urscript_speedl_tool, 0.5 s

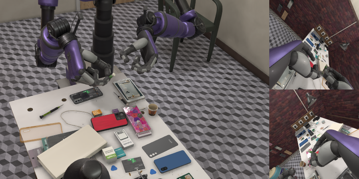R -41 918 1177, 88 47 -3, -17 24 -96, 0, tips 29 66 196, 32 95 198, 11 79 110, -18 74 98, -39 74 89. L 46 902 1270, -68 18 -71, -73 -33 60, 10, tips 29 -56 196, 30 -109 198, 11 -76 130, -17 -70 116, -37 -68 105. Camera 1126, 5 64 77, 100 -8 0

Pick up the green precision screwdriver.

speedl(in_tool([0.072, -0.050, 0.024, 0.06, 0.52, 0.15]), a=5) # right
rq_move(255) # right
set_thumb([-0.003, 0.001, 0.000]) # right
set_index([0.000, 0.000, 0.000]) # right
set_middle([0.000, 0.000, -0.002]) # right
set_ring([0.000, 0.000, 0.000]) # right
set_little([0.000, 0.000, 0.000]) # right
speedl(in_tool([0.000, 0.000, 0.044, 0.00, 0.00, 0.00]), a=5) # left
rq_move(241) # left
set_thumb([0.000, 0.000, 0.000]) # left
set_index([0.000, 0.000, 0.000]) # left
set_middle([0.000, 0.000, 0.000]) # left
set_ring([0.000, 0.000, 0.000]) # left
set_little([0.000, 0.000, 0.000]) # left
